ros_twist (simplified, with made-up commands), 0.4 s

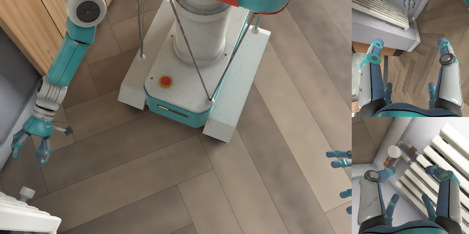R 568 -328 275, 92 -3 -39, 38 -11 92, 80, tips 0 -46 123, 47 0 123, 0 47 123, -46 0 123. L 356 468 488, 51 -76 -40, -85 -36 -39, 126, tips 0 73 123, 73 0 123, 0 -73 123, -73 0 123. Camera 615 174 1295, -30 -13 -94, -38 93 -1

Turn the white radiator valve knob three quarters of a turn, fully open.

right_twist: {linear: {x: -0.002, y: -0.002, z: -0.093}, angular: {x: 0.00, y: 0.00, z: 0.00}}
right_gripper: {position: 0.080}
right_thumb: {thumb_x: 0.000, thumb_y: 0.000, thumb_z: 0.000}
right_index: {index_x: 0.000, index_y: 0.000, index_z: 0.000}
right_middle: {middle_x: 0.000, middle_y: 0.000, middle_z: 0.000}
right_ring: {ring_x: 0.000, ring_y: 0.000, ring_z: 0.000}
left_twist: {linear: {x: -0.001, y: 0.000, z: -0.094}, angular: {x: 0.00, y: 0.00, z: 0.00}}
left_gripper: {position: 0.126}
left_thumb: {thumb_x: 0.000, thumb_y: 0.000, thumb_z: 0.000}
left_index: {index_x: 0.000, index_y: 0.000, index_z: 0.000}
left_middle: {middle_x: 0.000, middle_y: 0.000, middle_z: 0.000}
left_ring: {ring_x: 0.000, ring_y: 0.000, ring_z: 0.000}
